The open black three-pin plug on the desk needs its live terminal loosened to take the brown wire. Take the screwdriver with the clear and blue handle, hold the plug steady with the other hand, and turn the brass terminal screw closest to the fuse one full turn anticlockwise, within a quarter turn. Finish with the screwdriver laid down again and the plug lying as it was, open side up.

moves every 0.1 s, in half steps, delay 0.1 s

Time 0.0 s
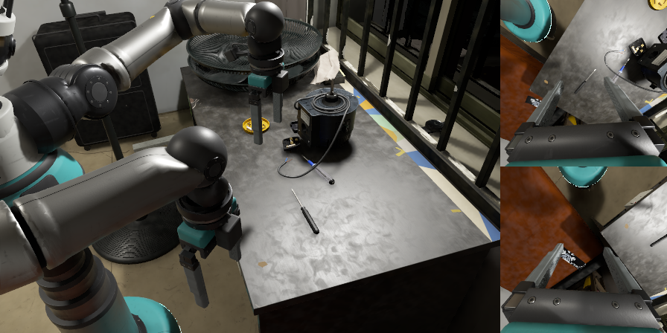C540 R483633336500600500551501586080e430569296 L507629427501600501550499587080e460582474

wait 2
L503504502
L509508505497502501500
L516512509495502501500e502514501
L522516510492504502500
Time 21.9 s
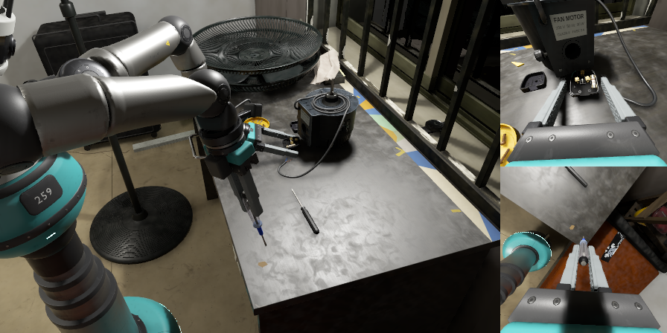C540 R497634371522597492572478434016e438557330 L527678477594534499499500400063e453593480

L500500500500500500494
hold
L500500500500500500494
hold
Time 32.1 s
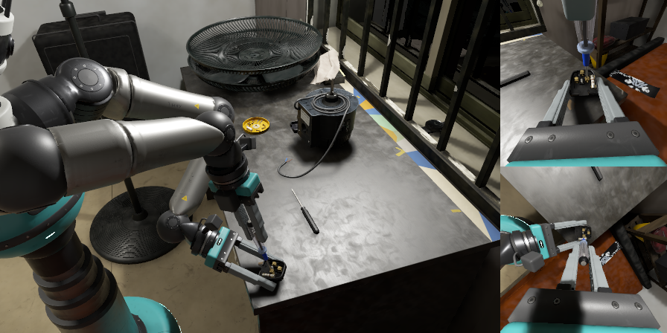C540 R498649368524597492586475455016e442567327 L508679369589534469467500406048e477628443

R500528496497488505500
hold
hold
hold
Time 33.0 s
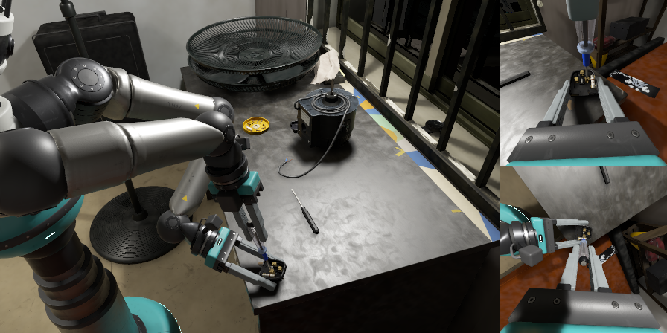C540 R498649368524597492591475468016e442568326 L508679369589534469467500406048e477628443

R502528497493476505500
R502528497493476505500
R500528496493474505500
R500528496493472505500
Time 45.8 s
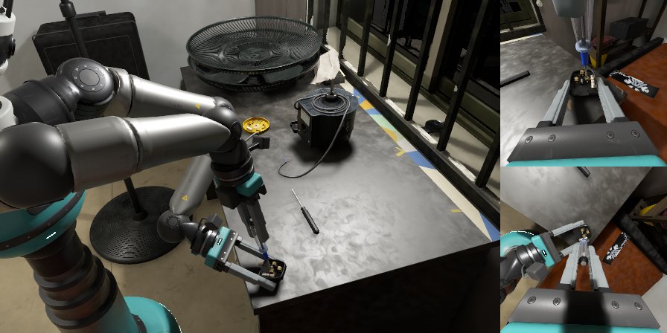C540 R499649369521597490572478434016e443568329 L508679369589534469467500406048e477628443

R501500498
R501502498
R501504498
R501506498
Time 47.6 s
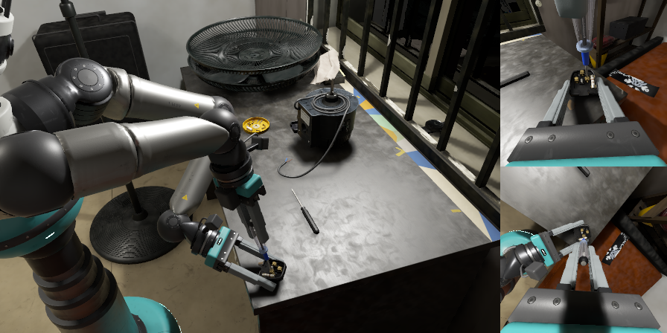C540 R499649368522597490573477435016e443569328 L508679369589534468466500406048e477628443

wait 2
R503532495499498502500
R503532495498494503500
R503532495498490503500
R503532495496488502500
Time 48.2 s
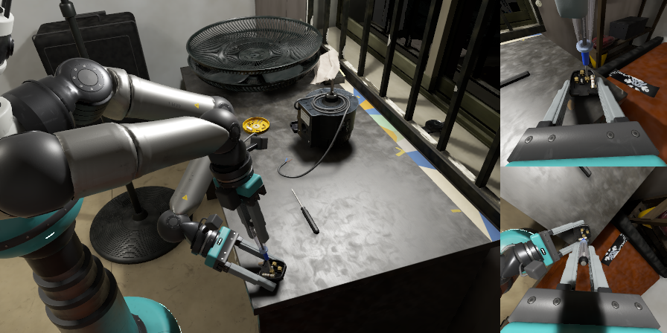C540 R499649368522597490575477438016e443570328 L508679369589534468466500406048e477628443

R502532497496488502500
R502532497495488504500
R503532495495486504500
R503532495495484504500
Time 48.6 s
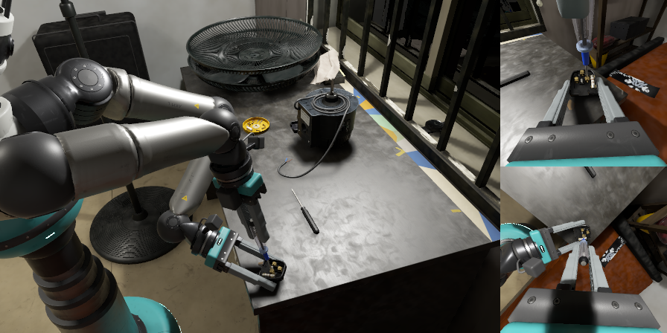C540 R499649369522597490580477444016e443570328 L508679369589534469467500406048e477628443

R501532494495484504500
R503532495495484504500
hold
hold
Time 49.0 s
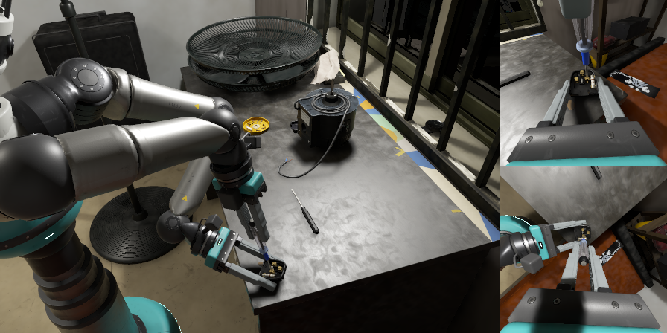C540 R499649368521597490585477453016e443570327 L508679369589534469467500405048e477628443

hold
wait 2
R500532496496490502500
R500532496496486502500
R501532494495482504500
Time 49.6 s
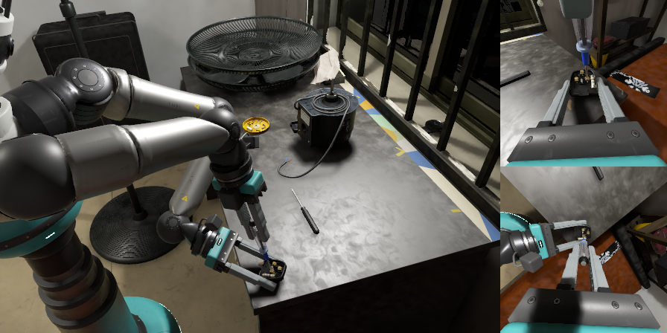C540 R499649369522597490587476456016e443570327 L508679369589534470468500405048e477628443

R503532495494480506500
R503532495494478506500
R500532496493476505500
R500532496493472505500
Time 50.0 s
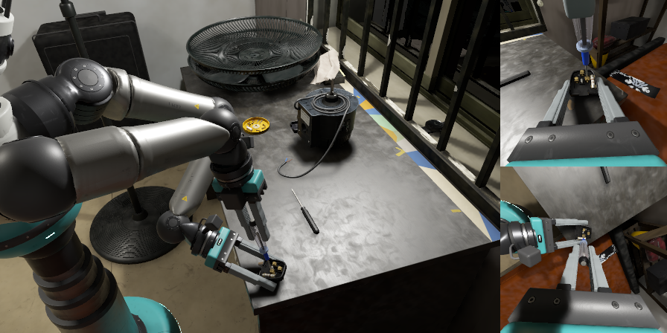C540 R499649369522597490592476469016e443571327 L508679369589534470468500405048e477628443

R501532494493470505500
R501532494493468505500
R503532495492466507500
R503532495492464507500
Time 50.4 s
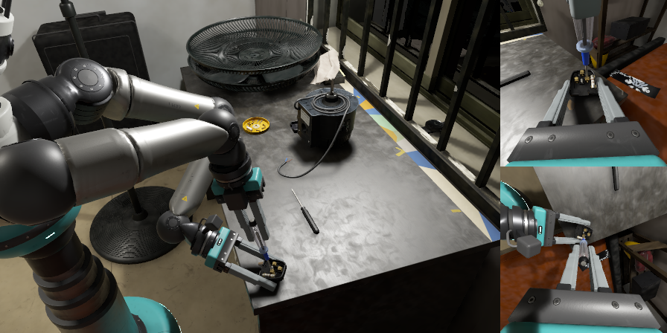C540 R499649368522597490596477486016e443571326 L508679369589534470468500405048e477628443

R503532495490462506500
R500532496490462506500
R500532496490462506500
R501532494492466507500
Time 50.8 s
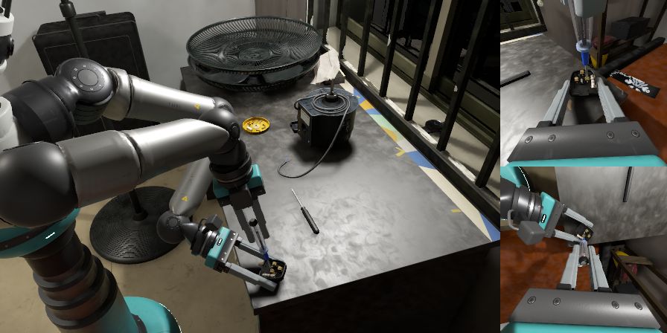C540 R499649369522597490597480516016e444572326 L508679369589534470468500405048e477628443

R503532495494474506500
R503532495495484504500
hold
hold
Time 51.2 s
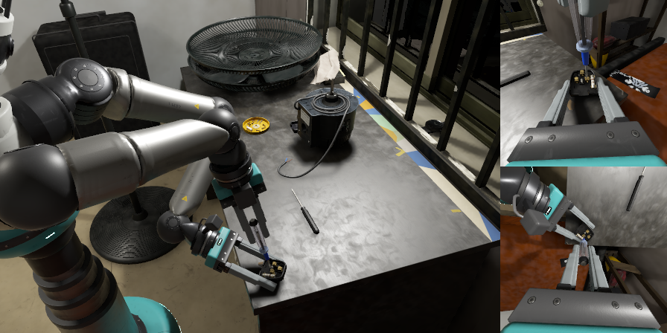C540 R499649369522597490593482531016e444572326 L508679369589534469467500405048e477628443

hold
hold
R501530494498488503500
R501530494495478504500
R502530497493470505500
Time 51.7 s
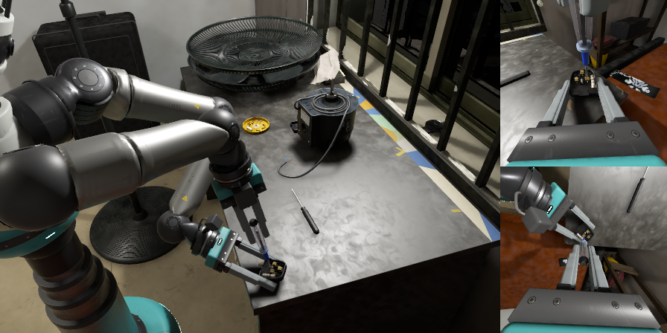C540 R499649369522597490592482534016e444572325 L509679369589534469467500405048e477628443

R502528497490464506500
R502528497489456507500
R502526497489448507500
R500524496486442508500
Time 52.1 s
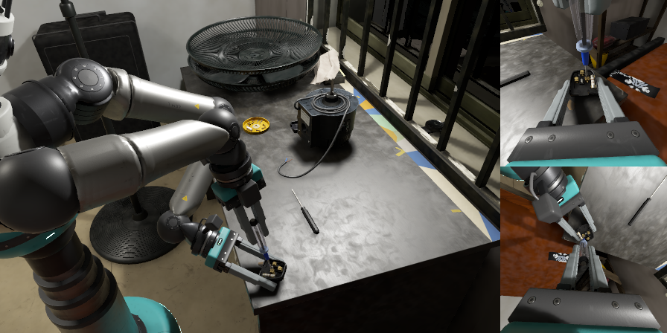C540 R499649369522597490578489561016e444573325 L509679369589534469467500405048e477628443

R500522496484436507500
R502520497483428509500
R502518497482422511500
R502518497481416510500
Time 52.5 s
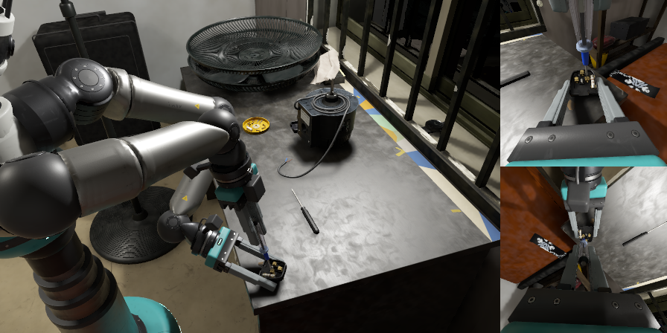C540 R499649368521597490541500591016e444574325 L509679369589534469467500406048e477628443

R500518496479412509500
R502516497479412509500
R502516497481414510500
R502516497482422511500
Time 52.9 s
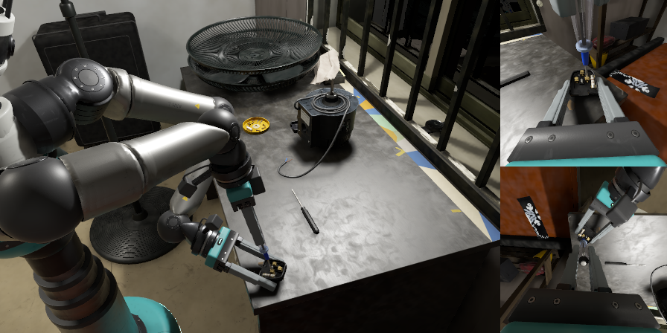C540 R499649368521597490478515597016e444575324 L509679369589534469467500406048e477628443

R502516497484430507500e502506501
R502518497487444506500
R502516497490458506500
R501518498494476503500
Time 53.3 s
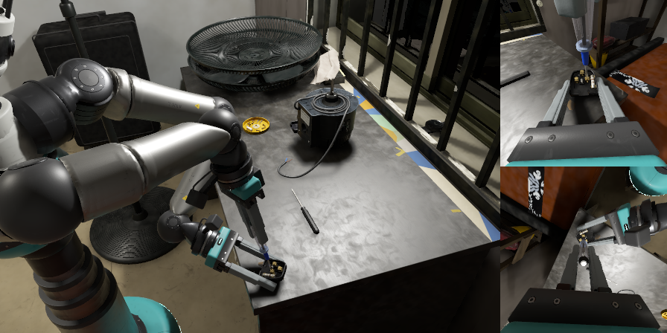C540 R499649368521597490437521575016e444576324 L509679369589534469467500406048e477628443

hold
hold
hold
R501510498
R501504498500502500500
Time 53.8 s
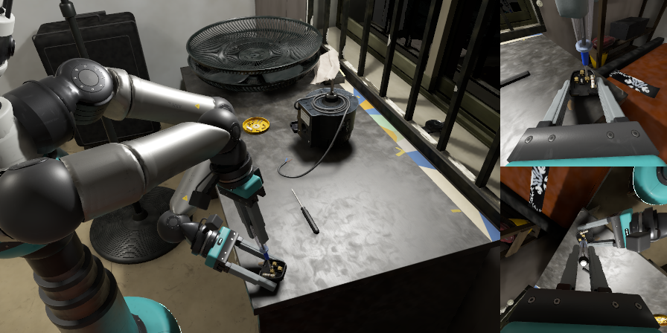C540 R499649368521597490432522570016e444576324 L509679369589534469467500406048e477628443

R500498500504518500500
R500492500508540498500
R499492502515570495500
R499494502519592490500
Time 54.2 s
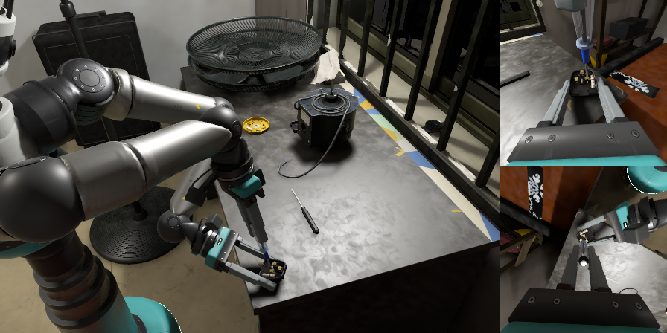C540 R499648368520597490448520583016e444575324 L508679369589534469467500406048e477628443

R499498502522602490500
R499498502524606491500
R500498500524606491500e499486506
R502498501522604490500
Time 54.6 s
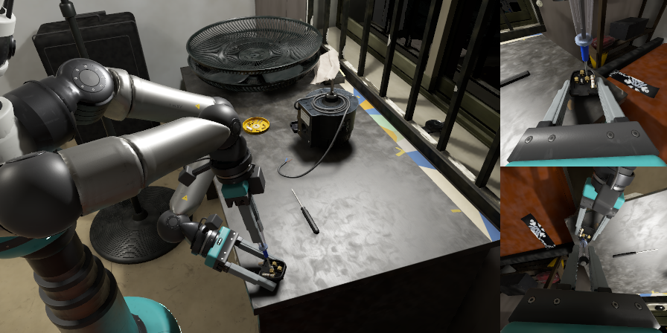C540 R499648369520597490522505597016e444574325 L508679369589534469467500406048e477628443

R502500501522604490500
R500502500522606490500
R500500500524606491500
R499500502524606491500
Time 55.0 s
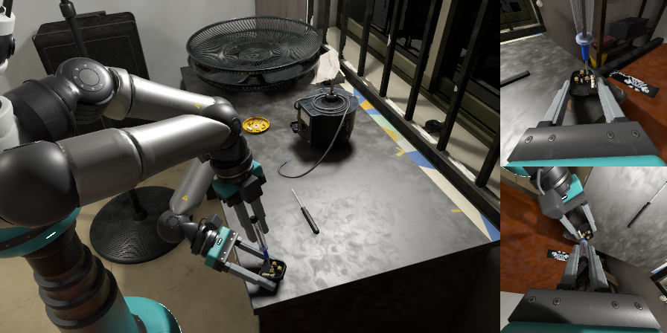C540 R499648369521597490584488553016e443571326 L508679369589534469467500406048e477628443

R500500500522606490500
R500500500522606490500e495484509
R500500500522604490500
R502500501522602490500
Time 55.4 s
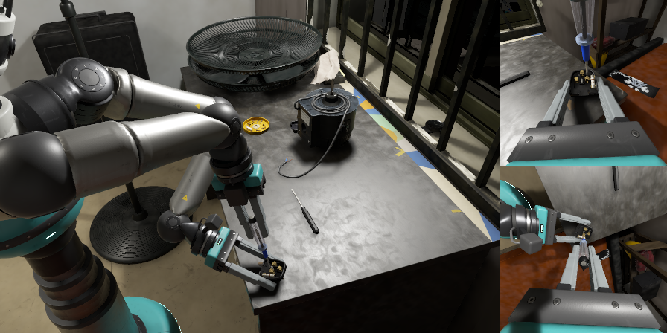C540 R499647369520597490595478477016e443569327 L508679369589534469467500406048e477628443

R502500501519588490500
R500500500516568493500
R500502500509538496500
R501502498503514499500
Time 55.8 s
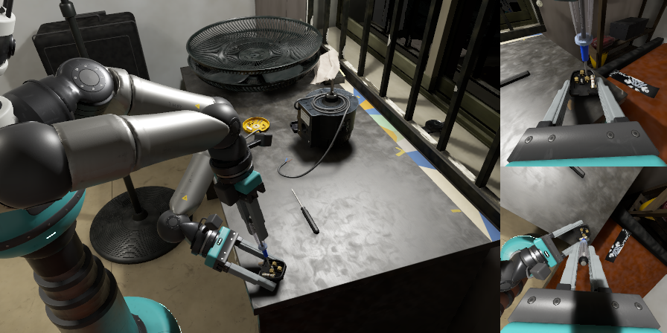C540 R499647369521597490564479426016e442567329 L508679369589534469467500406048e477628443

hold
R500500500
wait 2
R500502500
R502506501
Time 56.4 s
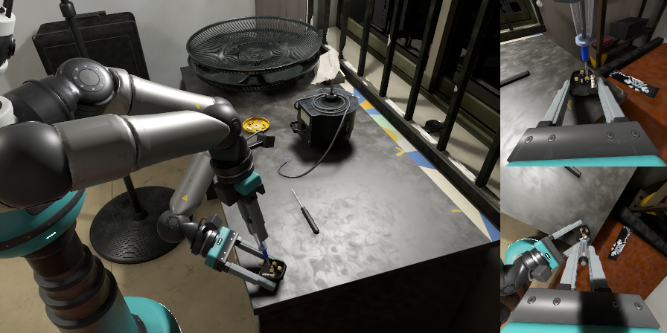C540 R499648369521597490562479425016e442567329 L508679369589534469467500406048e477628443

R502508501
R503508499
R501506498
R501506498
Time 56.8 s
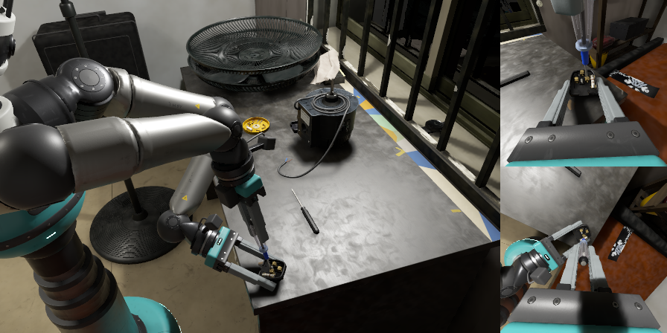C540 R499649369521597490562479425016e443568329 L508679369589534469467500406048e477628443

hold
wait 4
R500500500
R500498500
hold
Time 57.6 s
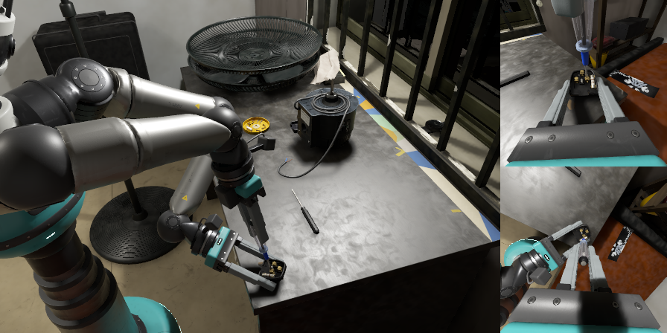C540 R499649369521597490562479425016e443568329 L508679369589534469467500406048e477628443

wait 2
R501502498
R501504498
hold
R500504500
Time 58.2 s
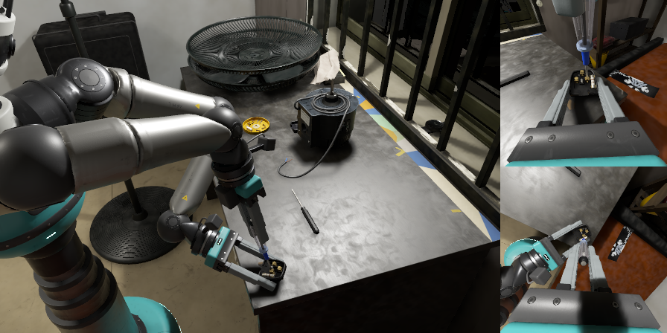C540 R499649369521597490562479425016e443568329 L508679369589534469467500406048e477628443

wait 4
R501508498
R501512498
R501516498
R502518497
R502520497499492502500
R502520497496484502500
R501520498494476503500
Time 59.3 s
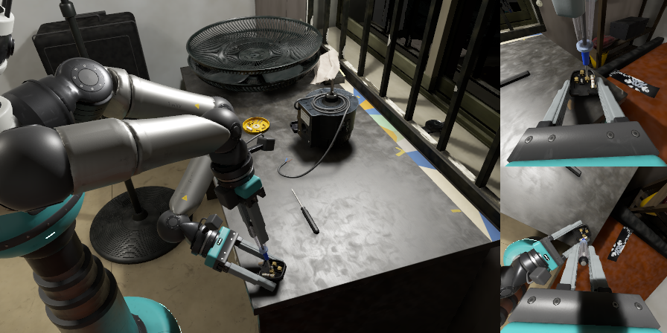C540 R499649368521597490564479426016e443568328 L508679369589534469467500406048e477628443

R501520498493468505500
R501520498490458506500
R501518498490448506500
R501518498486434508500
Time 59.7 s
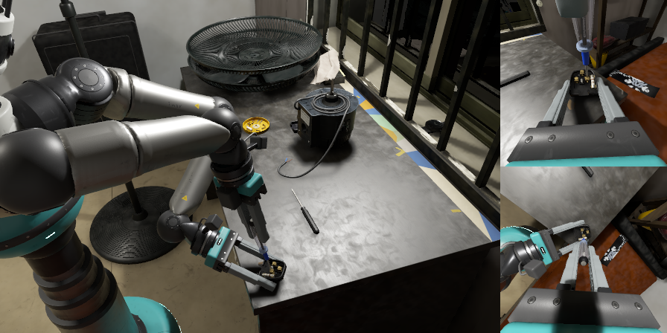C540 R499649369521597490576477439016e443569328 L508679369589534469467500406048e477628443

R501518498483422509500
R501516498481412510500
R501516498478402510500e503510499
R501516498478400510500
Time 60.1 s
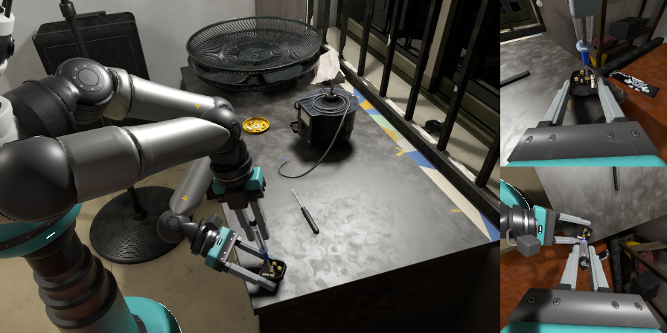C540 R499649369521597490598478495016e443571327 L508679369589534469467500406048e477628443

R501516498478398510500
R502516497478398510500
R502516497478398510500
R502516497478398510500
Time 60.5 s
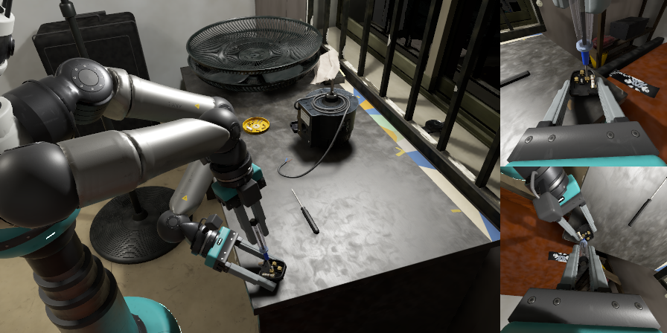C540 R499649369521597490575490565016e444572326 L508679369589534469467500406048e477628443

R502516497478398510500
R501516498476398509500
R501516498476400509500
R502514497478406510500
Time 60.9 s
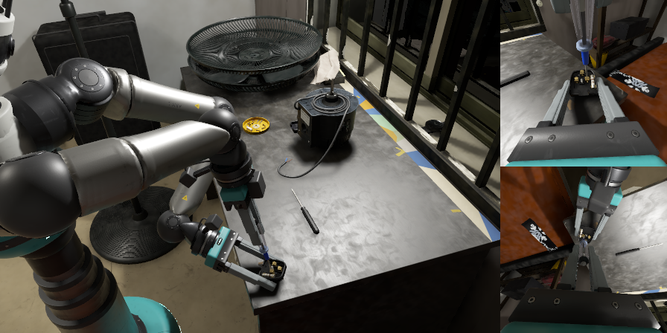C540 R499649368521597490511507599016e444574325 L508679369589534469467500406048e477628443

R502514497481416510500
R502514497484430507500
R502516497487442506500
R502514497490456506500
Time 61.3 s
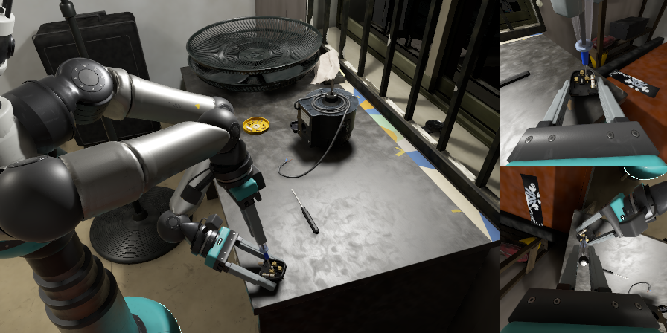C540 R499649368521597490452519586016e444575324 L508679369589534469467500406048e477628443

R502516497493468505500
R502516497496482502500
hold
hold
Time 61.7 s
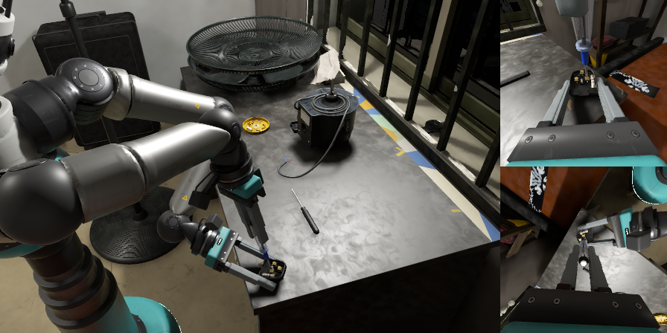C540 R499649368521597490432522571016e444576324 L508679369589534469467500406048e477628443

R503508499
R500498500
R496476502
R490452506
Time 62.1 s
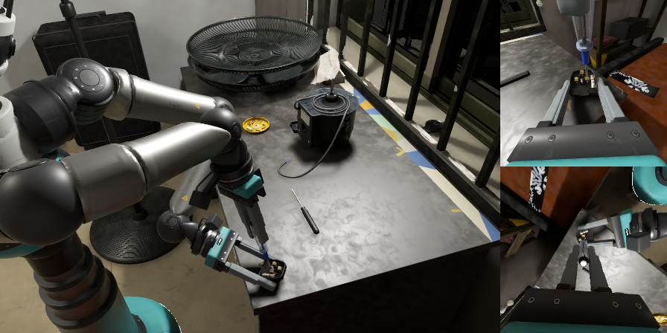C540 R499649368521597490432521570016e444576324 L508679369589534469467500406048e477628443

R488446505
R489456503
R495476501e495480504
R499492502
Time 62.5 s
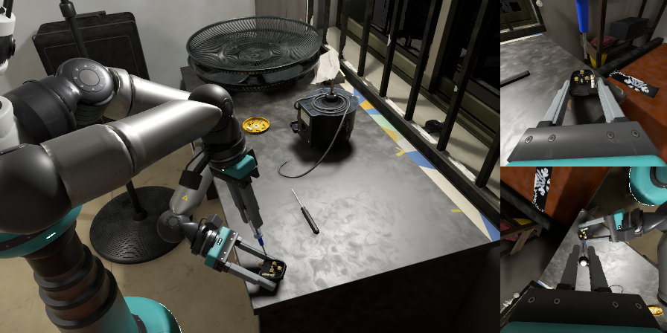C540 R496638369521597490432522570016e442570323 L508679369589534469467500406048e477628443

hold
hold
R502490497503504499500 L500500500
R504480493507510500500 L500492504
R505468487518528497500 L501476514
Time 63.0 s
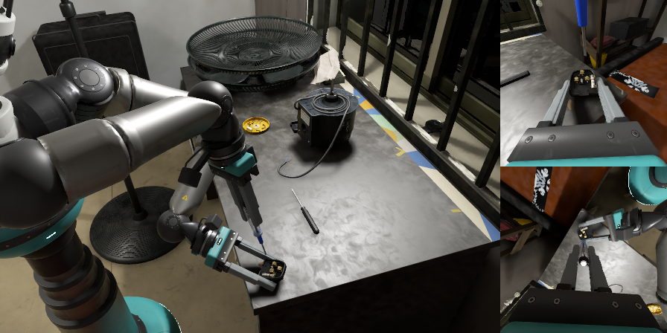C540 R497637369521597491433521571016e442568323 L508679369589534469467500406048e477628443

R509462484532546493500 L506464529501498498500
R509474492542560494500 L511464553501496498500
R510492506549564498500 L514470575500494500500
R512506516552566502500 L518482593498490499500
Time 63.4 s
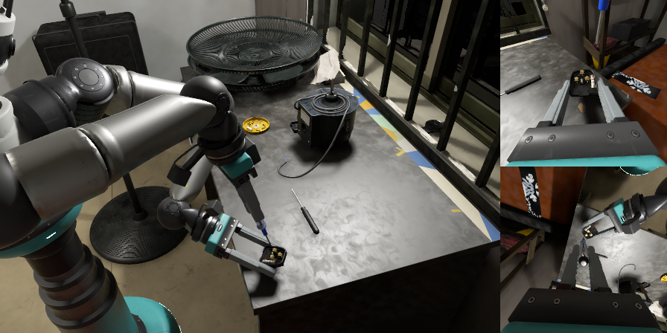C540 R498631366524597505459506591016e439567314 L509673375589535470468501405048e476623450

R513510521552566507500 L519494603498490499500
R514514524553566512500e493526468 L520500609500490500500
R514518524554564515500 L521500611500488500500
R514520524554562519500 L521500611501488498500
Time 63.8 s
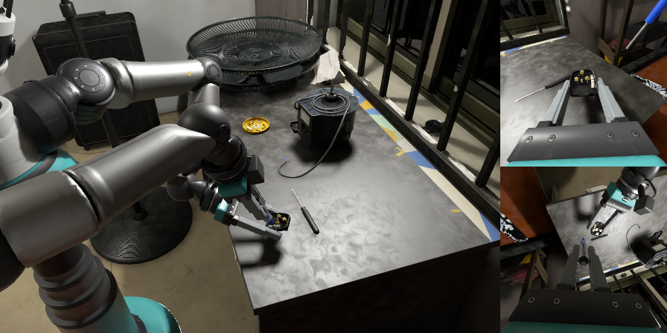C540 R501633371528592528507469595016e437572306 L513670397591535476475500403048e469611465

R514520524556558523500 L520500609501488498500
R517520526556556527500 L520498609500488500500
R516522525555554532500 L520498609500490500500
R516524528556552535500 L519500610500490500500
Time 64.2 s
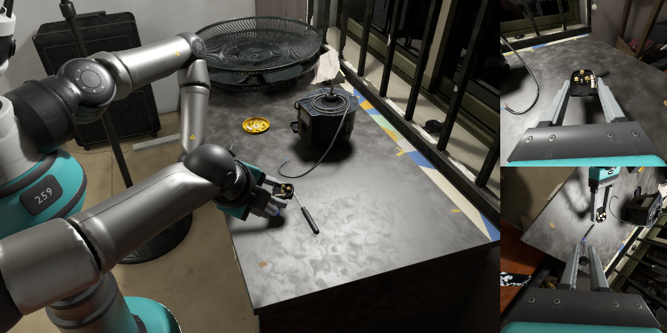C540 R504637376531580551551441562016e436582300 L517670421593534484483500401048e460600475

R518524529556550539500 L519500610500488500500
R518526529556546544500 L520500609500488500500e466468519
R518530529556542546500 L519500610500490500500
R517536523557538549500 L519498610500490500500
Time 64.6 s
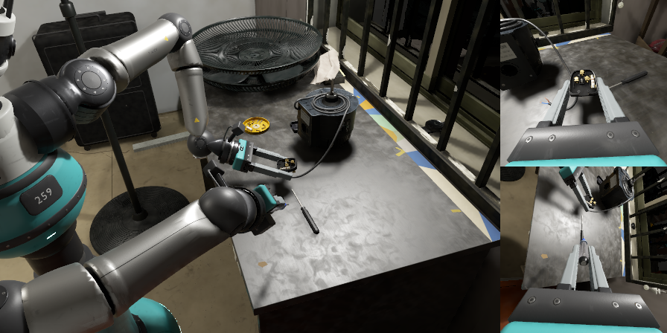C540 R508643382533565569583446512016e436596299 L521670445594534492491500400048e452591480

R514544515557534549500 L519500608502490501500
R507560504551528548500 L516508592500490500500
R503570495542522543500 L513518574
R501572494528514528500 L510526554
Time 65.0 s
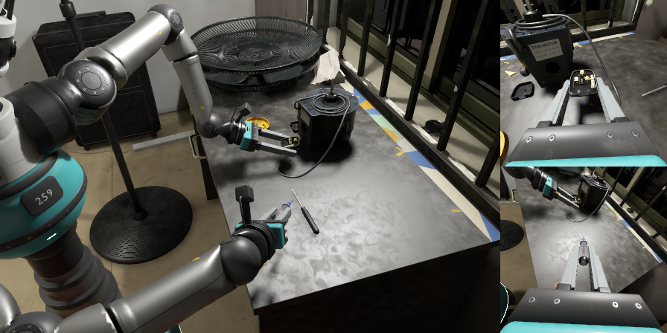C540 R511652386532545584595483473016e434616302 L525670467594534498498500400048e448587481

R499568497514508512500 L508528539
R500556500 L505524524
R500544500 L502520513500498500500
R500530500 L501514505
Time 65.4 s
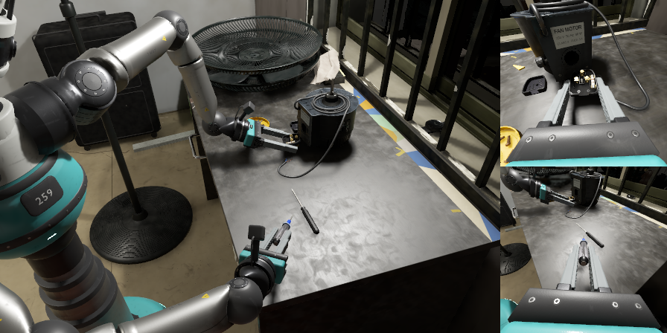C540 R511666385533537587594500465016e431628307 L527675476594534499499500400048e451591480

R500520500 L501510503
L500508500
R500502500 L498506499
hold
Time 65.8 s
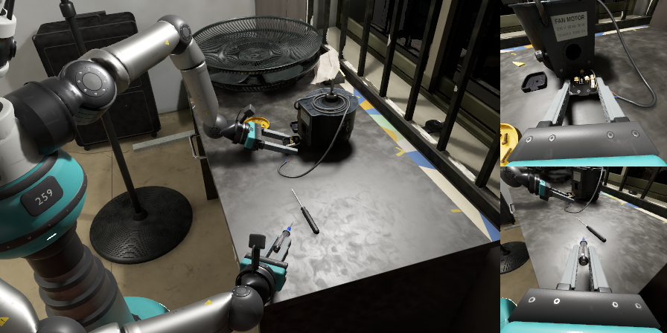C540 R511671385533537587594500465016e431631310 L527678477594534499499500400048e453593480

L500502500
hold
hold
R500506500500500500509
R500512500
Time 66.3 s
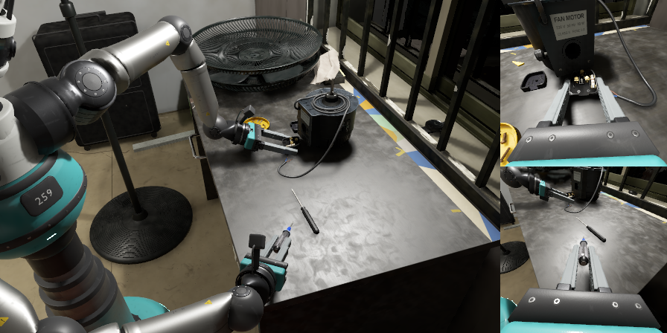C540 R511671385533537587594500465016e431631310 L527678477594534499499500400048e453593480

R500518500499500502500e503500511
R499524502499500502509e504500514
R500526500e503506515
R500526500
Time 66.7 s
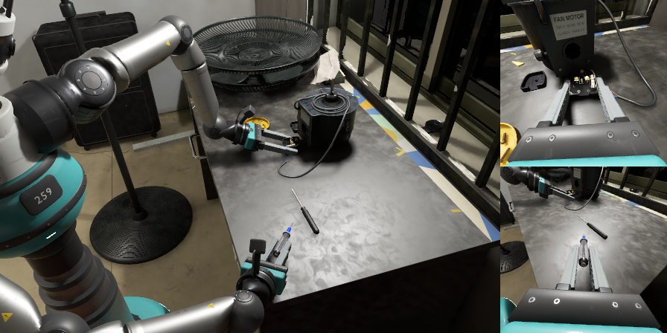C540 R511675385532537587594500465018e431631312 L527678477594534499499500400048e453593479

R502520501
R502514501497500501500
R501508498
hold
